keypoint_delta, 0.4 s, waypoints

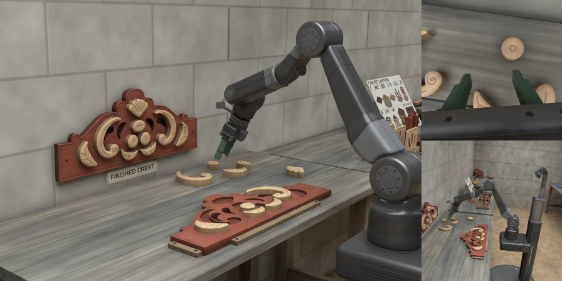R 44 462 1928, -40 90 19, 43 1 90, 60. Base. Camera 533, 0 21 98, 100 -1 0

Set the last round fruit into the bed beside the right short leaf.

R484520556501500497497499499
